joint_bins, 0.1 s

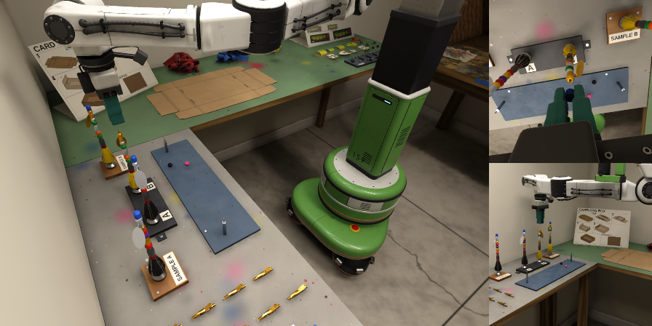R joints -21 88 85 51 -85 -93 -29, 962 -88 1082, 0 0 -100, -1 -100 0, 11. Torso joints 505. Base. Camera 1029 573 1447, -42 -63 -65, -84 55 0

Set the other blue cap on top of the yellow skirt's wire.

128 128 128 128 128 128 128 0 128 128 128 128
